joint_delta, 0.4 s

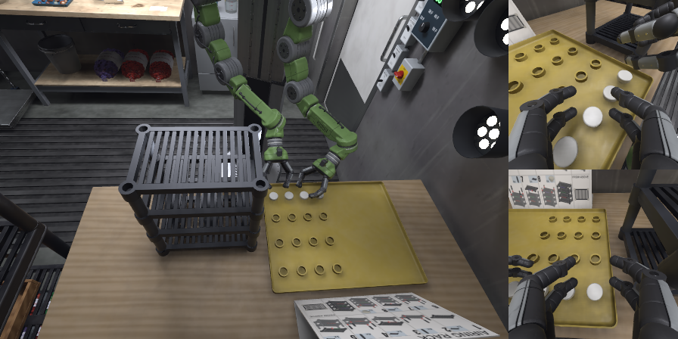R joints -57 2 39 45 128 51 -53, 504 261 116, 73 34 -60, 42 -91 0, 49, tips 18 -33 146, 18 32 146, -18 33 147, -18 -33 147. L joints 55 -15 31 68 85 -99 29, 453 377 70, 70 -40 -59, -49 -87 0, 50, tips 18 33 147, 18 -33 146, -18 -33 147, -18 33 146. Torso joints 832. Base. Camera 1095 300 947, -60 -14 -79, -31 95 7

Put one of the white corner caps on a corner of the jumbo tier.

R504542422464474420581501t500500500i500501500m500501500r500499500 L500500500500500499500501t500500500i500500500m500500500r500500500 B500500500
